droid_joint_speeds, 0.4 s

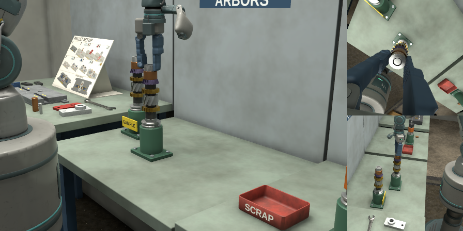R joints -14 19 106 0 54 161, 518 126 295, 1 0 -100, 55 -83 0, 35. Torso joints 193. Base. Camera -21 -1020 473, 45 85 -26, 88 -47 0

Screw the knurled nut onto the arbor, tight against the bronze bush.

[0.00, -0.01, 0.01, 0.00, 0.00, 0.09, 1.00, 0.000, 0.000, 0.000, 0.000]
